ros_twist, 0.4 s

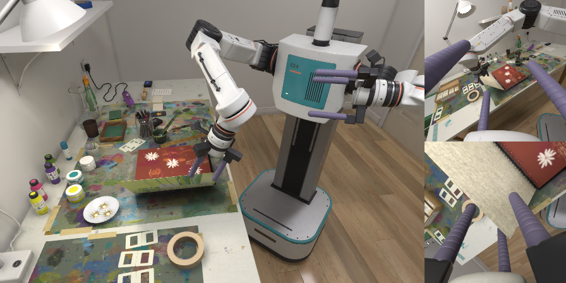R 701 -78 208, 18 -32 -93, -69 -71 11, 72. L 476 136 459, 32 -95 -7, -95 -32 1, 116. Camera 1155 309 750, -64 -49 -59, -61 79 0

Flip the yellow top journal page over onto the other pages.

right_twist: {linear: {x: -0.142, y: -0.154, z: 0.066}, angular: {x: 0.16, y: -0.12, z: -0.01}}
right_gripper: {position: 0.072}
left_twist: {linear: {x: 0.000, y: 0.000, z: 0.000}, angular: {x: 0.00, y: 0.00, z: 0.00}}
left_gripper: {position: 0.116}
